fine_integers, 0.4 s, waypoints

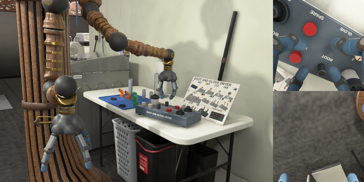R 301 -601 92, 0 0 -100, 42 91 0, 195, tips 0 -110 179, 109 0 179, 0 109 179, -109 0 179. L 632 243 170, 1 -1 -100, -74 -67 0, 66, tips 0 43 179, 42 0 179, 0 -42 179, -43 0 179. Base. Camera 720 -1440 547, -17 96 -20, 98 18 2
30104,-60062,9162,-6777,-30675,-35,19540,0,-10960,17892,10938,2,17899,2,10939,17899,-10940,2,17899,63246,24332,16977,28656,-12789,140,6582,0,4296,17896,4187,41,17897,-4,-4246,17901,-4254,-19,17890,0,0,0

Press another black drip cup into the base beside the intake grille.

30110,-60069,9145,-6779,-30673,-36,19540,0,-10955,17894,10935,2,17900,2,10935,17900,-10935,2,17900,52106,34186,19005,28748,-12562,-63,6573,0,4297,17905,4236,40,17915,-4,-4244,17912,-4252,-20,17902,11,6,1
